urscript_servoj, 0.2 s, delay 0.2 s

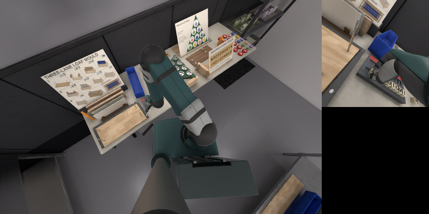R joints -37 59 130 -48 11, 379 264 36, -3 12 -99, 88 47 3, 3, tips 16 35 124, 15 61 125, 7 45 62. Torso joints 827. Base. Head -3 68. Camera -5 169 893, 38 -2 -93, -5 -100 0
servoj([-0.6397, 1.0301, 2.2714, -0.8448, 0.1924])
rq_move(247)
set_thumb([0.016, 0.035, 0.124])
set_index([0.015, 0.061, 0.125])
set_middle([0.007, 0.045, 0.062])
set_torso([0.827])
set_base([0.000, 0.000, 0.0000])
set_head([-0.0462, 1.1872])

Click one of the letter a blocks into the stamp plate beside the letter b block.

servoj([-0.6398, 1.0164, 2.2798, -0.8330, 0.1921])
rq_move(255)
set_thumb([0.019, 0.065, 0.110])
set_index([0.021, 0.031, 0.111])
set_middle([0.007, 0.045, 0.063])
